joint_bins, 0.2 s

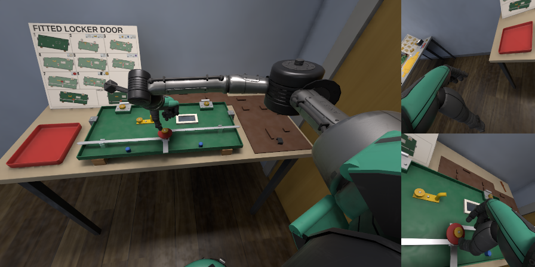R joints 90 36 -92 97 49 -97 107, 558 -162 112, 1 -1 -100, 70 -72 1, 24, tips 14 20 124, 15 74 126, 6 44 74, -10 40 66, -22 39 60. L joints 70 106 -49 131 77 -72 51, 399 399 260, 1 -1 -100, -94 -34 -1, 96, tips 15 12 123, 21 -106 124, 4 -106 125, -13 -107 122, -28 -104 102. Torso joints 267. Base. Head -30 40. Camera 117 -42 499, 60 -38 -70, -49 -87 5

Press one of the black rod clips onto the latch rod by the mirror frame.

129 128 129 128 129 127 127 63 128 128 128 128 128 128 128 128 128 128 128 128 128 128 128 128 128 128 128 128 128 128 255 128 128 128 128 128 128 128 128 128 128 128 128 128 128 128 128 128 128 128 128 128
